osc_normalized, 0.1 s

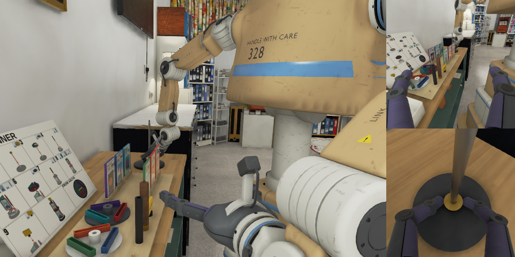R 136 -698 831, 10 -73 -68, -99 -13 0, 31, tips 0 -20 144, 0 28 145. L 381 136 1040, -26 -96 -7, -97 26 1, 126, tips 0 75 146, 0 -74 147. Base. Camera 632 474 1223, -53 -83 -18, -85 53 3

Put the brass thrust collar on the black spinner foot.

[0.000, 0.000, 0.000, 0.000, 0.000, 0.000, 0.11, 0.000, -0.019, -0.003, 0.000, 0.009, -0.002, 0.000, 0.000, 0.000, 0.000, 0.000, 0.000, -1.00, 0.000, 0.000, 0.000, 0.000, 0.000, 0.000, 0.000, 0.000, 0.000]
